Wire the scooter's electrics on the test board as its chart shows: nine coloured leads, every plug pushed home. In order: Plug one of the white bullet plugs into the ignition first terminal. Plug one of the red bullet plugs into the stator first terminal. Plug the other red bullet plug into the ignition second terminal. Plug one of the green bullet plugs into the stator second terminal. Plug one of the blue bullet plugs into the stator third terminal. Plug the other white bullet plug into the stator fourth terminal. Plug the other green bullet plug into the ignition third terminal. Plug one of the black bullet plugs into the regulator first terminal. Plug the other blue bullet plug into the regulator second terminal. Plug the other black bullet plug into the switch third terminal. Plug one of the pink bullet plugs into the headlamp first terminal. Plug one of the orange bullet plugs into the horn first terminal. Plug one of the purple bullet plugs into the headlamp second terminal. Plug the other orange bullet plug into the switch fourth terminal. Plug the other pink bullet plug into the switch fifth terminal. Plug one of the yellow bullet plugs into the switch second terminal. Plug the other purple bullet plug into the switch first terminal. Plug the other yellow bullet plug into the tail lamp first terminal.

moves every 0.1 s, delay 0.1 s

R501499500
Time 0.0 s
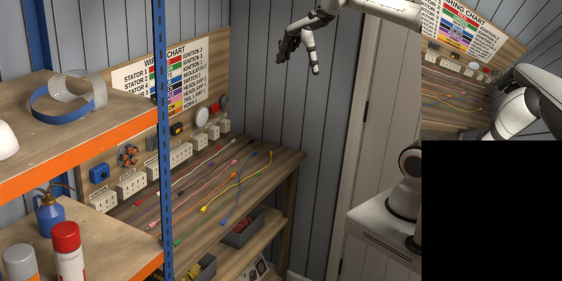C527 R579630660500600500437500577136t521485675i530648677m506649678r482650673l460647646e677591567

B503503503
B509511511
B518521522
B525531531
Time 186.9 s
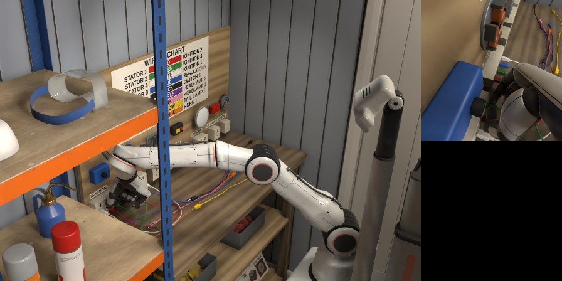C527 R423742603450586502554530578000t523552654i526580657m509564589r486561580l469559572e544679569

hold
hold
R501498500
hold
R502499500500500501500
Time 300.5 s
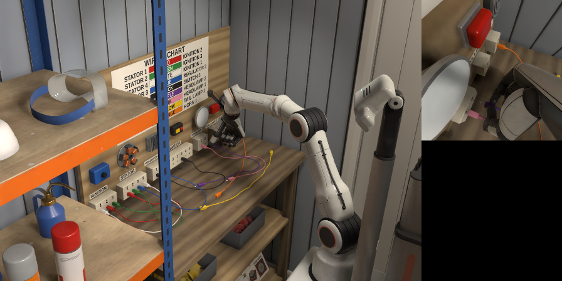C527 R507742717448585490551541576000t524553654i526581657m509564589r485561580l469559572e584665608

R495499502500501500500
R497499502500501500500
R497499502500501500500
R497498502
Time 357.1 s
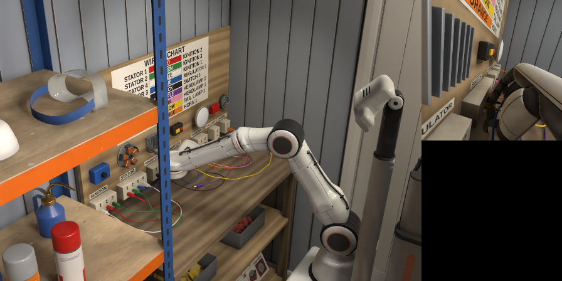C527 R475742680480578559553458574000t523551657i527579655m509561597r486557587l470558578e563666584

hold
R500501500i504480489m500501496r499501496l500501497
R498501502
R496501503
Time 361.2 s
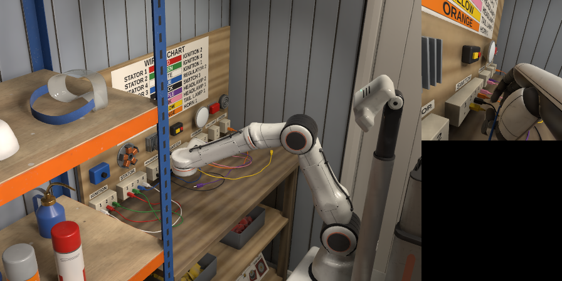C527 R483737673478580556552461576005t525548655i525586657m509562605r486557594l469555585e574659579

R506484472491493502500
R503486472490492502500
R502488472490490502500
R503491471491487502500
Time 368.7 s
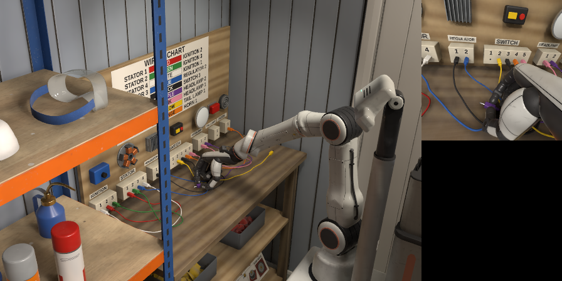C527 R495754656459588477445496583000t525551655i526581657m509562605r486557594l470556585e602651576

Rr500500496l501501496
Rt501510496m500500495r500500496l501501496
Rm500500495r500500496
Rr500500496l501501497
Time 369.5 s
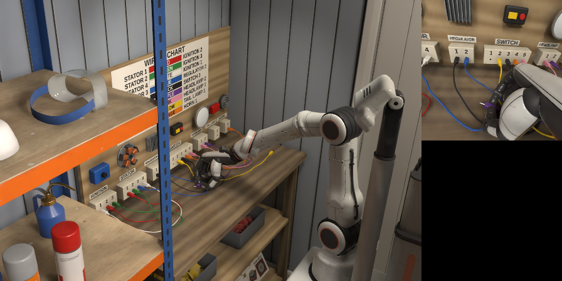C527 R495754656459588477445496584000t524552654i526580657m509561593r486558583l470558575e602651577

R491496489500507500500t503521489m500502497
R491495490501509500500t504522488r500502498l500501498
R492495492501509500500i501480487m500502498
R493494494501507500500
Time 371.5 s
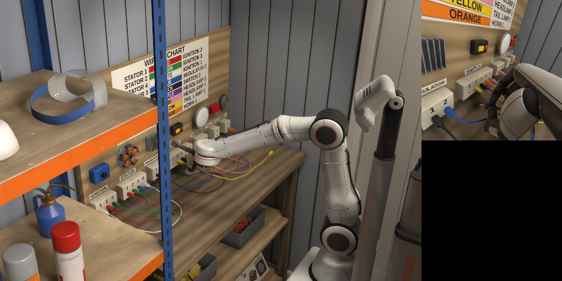C527 R483737662464586535532476592000t522553654i527579657m509564589r486561579l469560572e592652573

R488510516507517496500
R486513511505511498500
R488513507
R494508504
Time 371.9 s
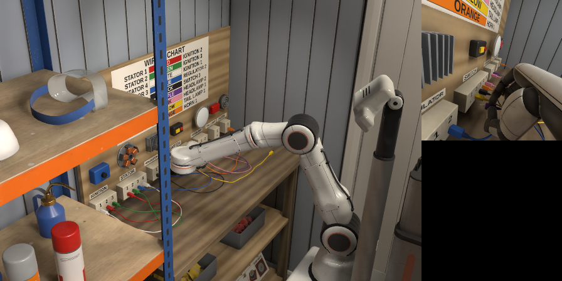C527 R478741669476584549550467580000t522553655i527579657m509564589r486561579l469560572e573659579

hold
hold
hold
hold
hold
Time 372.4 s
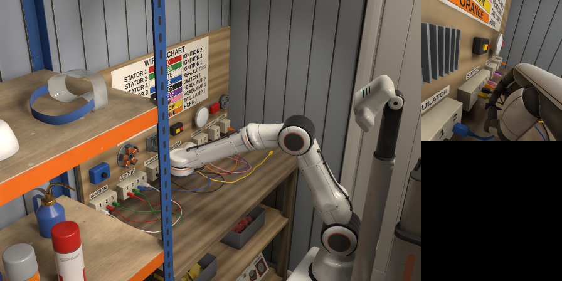C527 R477742670476584549550467580000t522553655i527579657m509564589r486561579l469560572e571661580

R502499500
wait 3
R500499501500502500500
R499499502500505501500
R497499503501508501500
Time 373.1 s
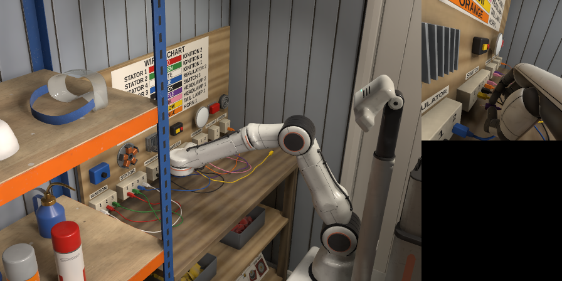C527 R477742670477584549550467580000t522553655i527579658m509564589r486561579l469560572e570661580

R496499504501507501500
R496499504500505501500
R497499504500503501500
R497499503
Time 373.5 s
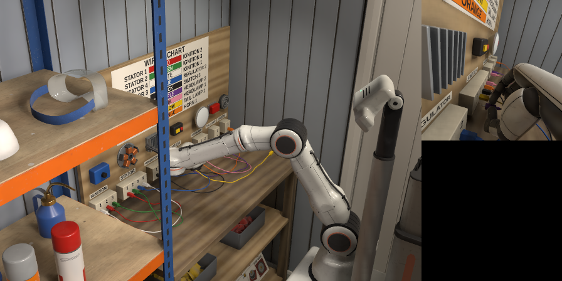C527 R475742672480583552559468574000t522553655i527579658m509564589r486561579l469560572e565664581

R498499503
R498499502
R498500502
R498499502
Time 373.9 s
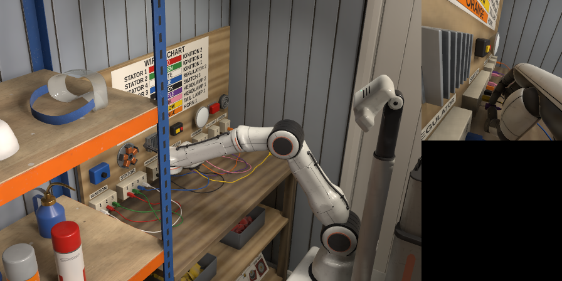C527 R474742673481583552559468574000t522553655i527579658m509564589r486561579l469560572e563665582

R498499502
hold
hold
R499499501501500500500
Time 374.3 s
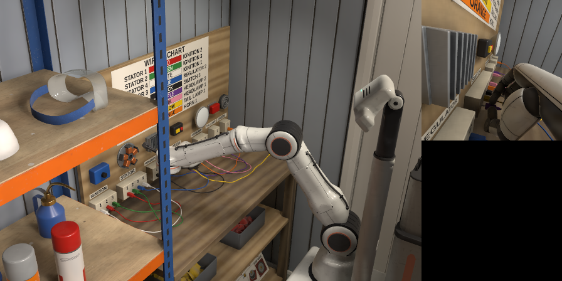C527 R473742674481583552560468574000t522553655i527579658m509564589r486561579l469560572e562666583

R497499503501500501500
R495499504
R495500504501499501500
R494500505
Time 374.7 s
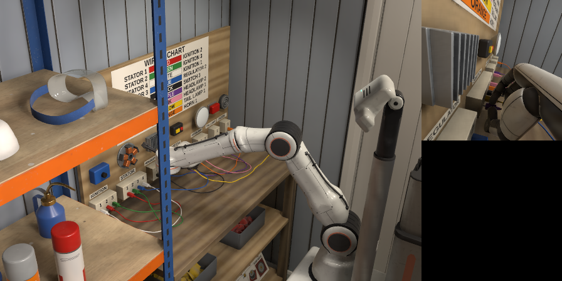C527 R472742674480583553560468573000t521553654i527580658m509564589r486561579l469560572e561667583

R494500505501499501500
R493500506
R493500506
R493500506
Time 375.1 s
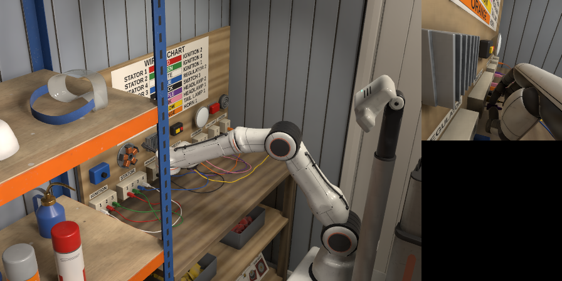C527 R471742675479582554560468573000t518554654i527580658m509564589r486561579l469560572e561667583

hold
hold
hold
R498500503
R499500502
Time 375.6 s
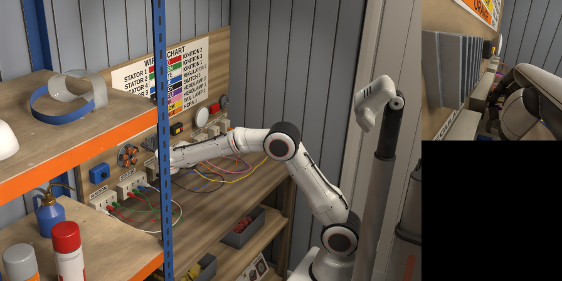C527 R470742675478581554560468573000t518553654i527580658m509564589r486561579l469560572e560668583

hold
hold
R501499500500500500500
hold
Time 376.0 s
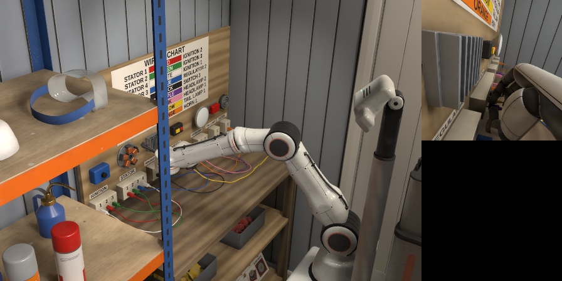C527 R470742675478581554560468573000t518553654i527580658m509564589r486561579l469560572e561667583

R500500501
hold
R501499500
hold
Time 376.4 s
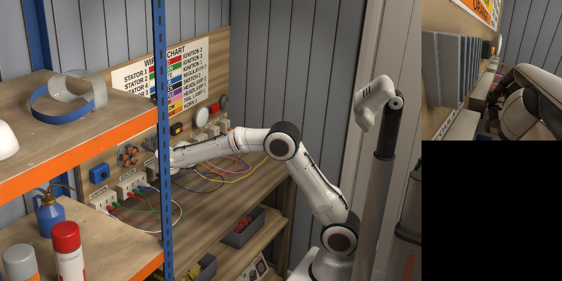C527 R470742675478581554560468573000t519553654i527579658m509564589r486561579l469560572e561667583

hold
hold
Rt505516493i502484491
Rt501505498i500495498
Rt500499500i500501500
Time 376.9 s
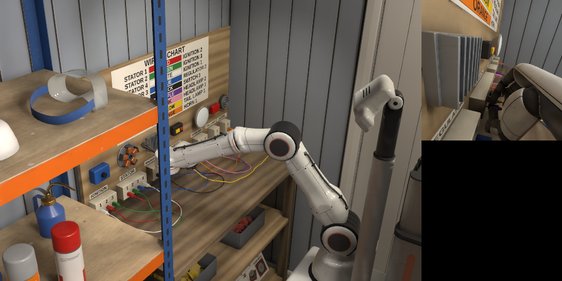C527 R470742675478581554560468573000t519553654i527580658m509564589r486561579l469560572e561667583

hold
Rt501498500i501502500
Rt500498500i500502500
Rt502493500i500508499m500499503r500499502l500499502
Rt504492501i499507499m500498509r500496505l501498505
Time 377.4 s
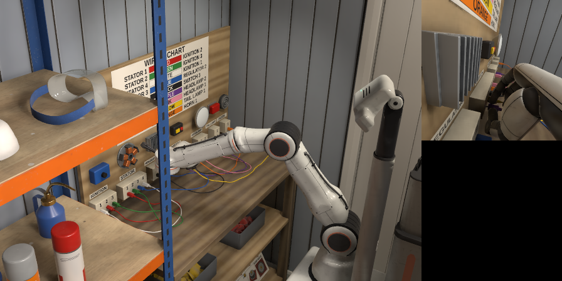C527 R470742675478581554560468573001t519551654i527582658m509564589r486561579l469560572e561667583

Ri499505499m500497511r500495507l501496506
Rt505495500i499500499m500498510r500498508l501498507
Rt504496500m500500507r500500506
R501500499500498500500t504496500m500501505r500500503l500500504
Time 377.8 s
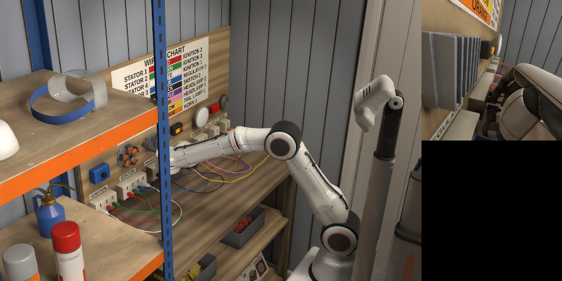C527 R471742675478582554560468573008t522546654i526588657m509561600r486557587l469556578e561667583

R502501499500497499500t503496501r500500503
R505500497500497499500r500500503l500500503
R505500496500497499500l501500502
R504500497500498499500t499497501i499500501r500500502l501500502
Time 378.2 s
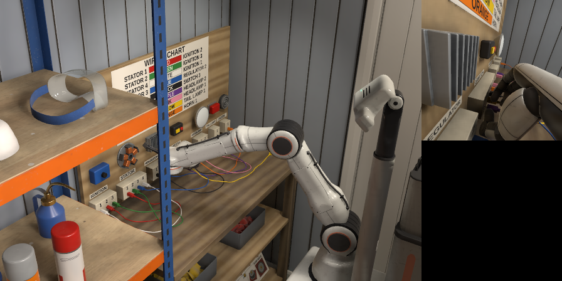C527 R471742675477582552557468576009t527544654i526587656m509562605r486557591l469556583e563665583

Rt499499501
Rt498499501
Rt498500501
R502500499
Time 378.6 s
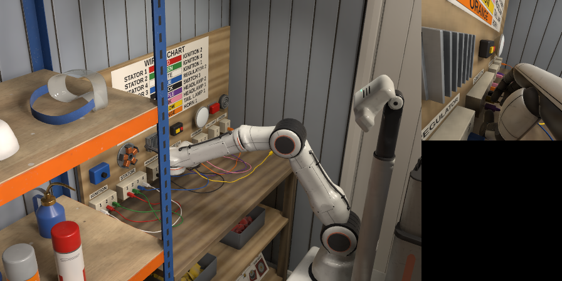C527 R472742674476582552555467577011t526543655i525587657m509562605r486557593l470556585e565664582

R504500497t499501500
R507500495t500502499
R508499494t500503499
R507499494
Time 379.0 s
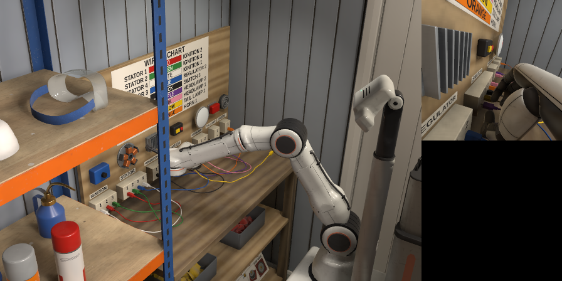C527 R473743673477582552555467577010t524543655i525588657m509562605r486557593l470556585e566664581

R504499496
hold
hold
hold
Ri500499499
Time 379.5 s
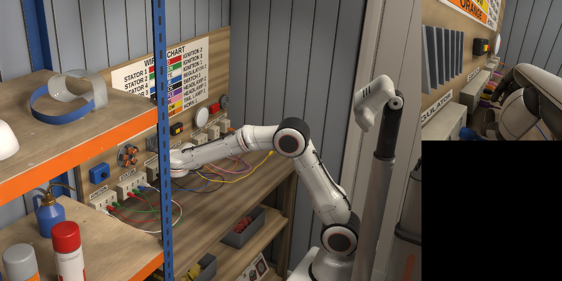C527 R475743671477582552555467577008t525545655i525588657m509562605r486557593l470556585e567663581

Rt500504500i501494500
hold
Rt500504500
Rt500503500i501494500
Rt500503500i501494500
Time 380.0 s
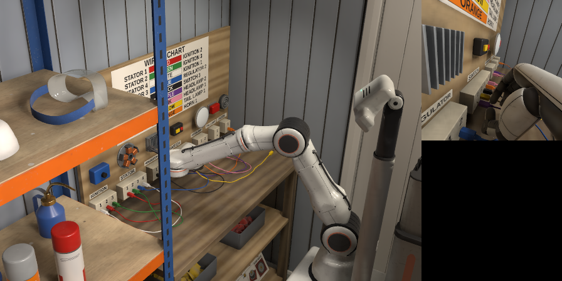C527 R475743671477582552555467577001t525549655i526582657m509562605r486557593l470556585e567663581

Rt500503500
Rt500504500i500501499
Rt500504500i499502499
Rt500500499i500498499
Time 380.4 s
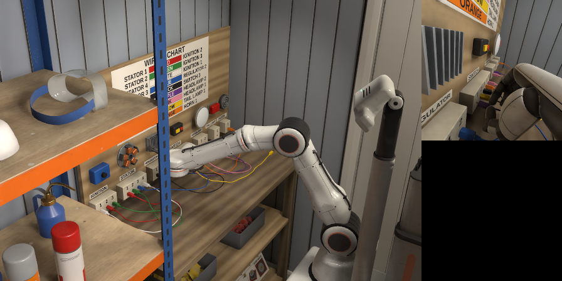C527 R475743671477582552555467577000t524553655i526579657m509562605r486557593l470556585e567663581

Rt501505497i502490496m500500498r500500498l500500498
Rt501507496i502487495m500499495r500500496l501500496
Rt501509496
Rt501511494i502487493m500500495r500500496l501501496
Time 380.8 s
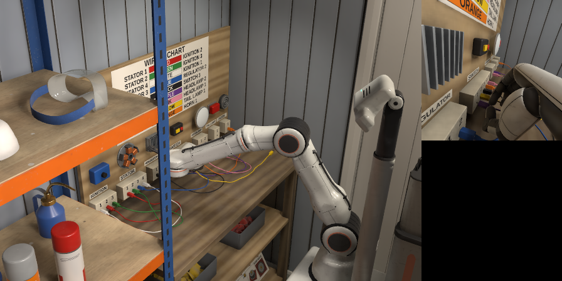C527 R475743671477582552555467577000t524552655i526578657m509562602r486557591l470556582e567663581

Rm500500495r500500496l501501496
Rt502512493i503487492r500500496
Rt502513493i503486491m500500496r499501496l500501497
Rt502516491i503483489m500500496r499501496l500501497
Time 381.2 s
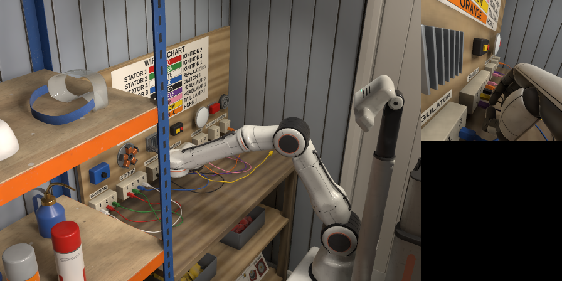C527 R475743671477582552555467577000t525552655i527578658m509562596r487557586l471557578e567663581

R499499501t502519490i503481488m500500496r499501496l500501497
R497499502t502521488i503479486m500500496r500501497l500501497
R496500503m500501497r500502497
R495500504l500501498
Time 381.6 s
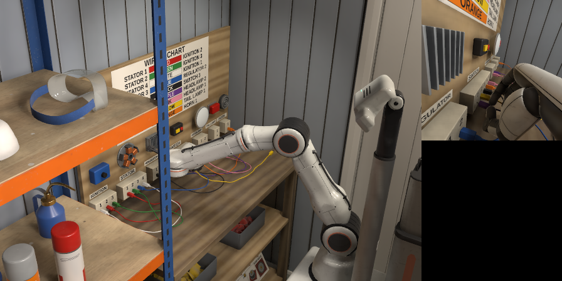C527 R475743671477582552555467577000t524553655i526578657m509562591r486558581l469558574e567663581

R493500506m500502498r499502498
R491500507
R491500506
hold
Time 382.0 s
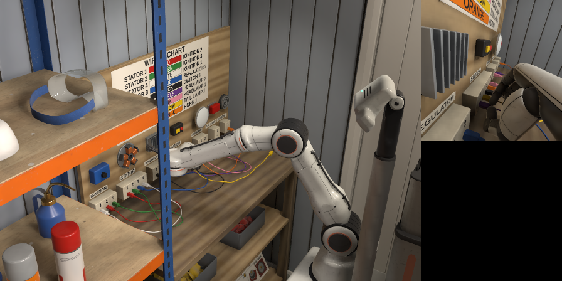C527 R474742672477582552556467576000t523553654i526578657m509564589r485560579l469559572e566664581

R494501504500499500500
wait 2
R495501503
R497501502
R498501501
R499501500
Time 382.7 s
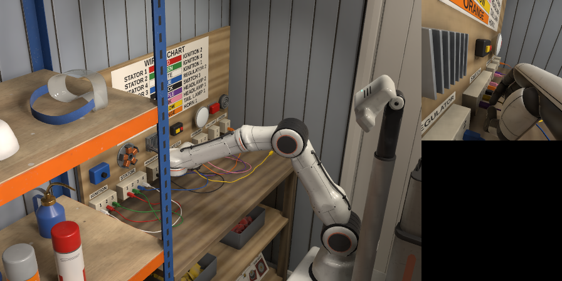C527 R474742672476582552556468577000t523553654i526578658m509564589r485560579l469559572e566664581

R500501500
hold
hold
R501501499
R502501499
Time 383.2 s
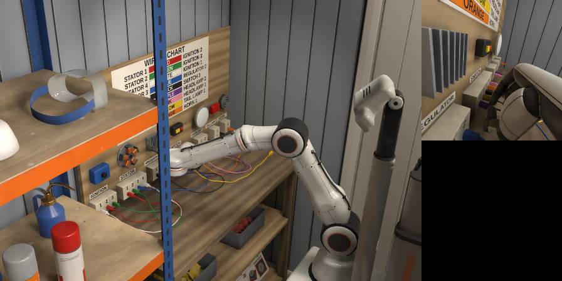C527 R474742672476582552555467577000t523553654i526578658m509564589r485560579l469559572e566663581

R502500499
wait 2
Rt501511495i502489494
Rt500500499i500499500
Rt500499500i500501500
Rt500498500i500502500
Rt500497500i500503500
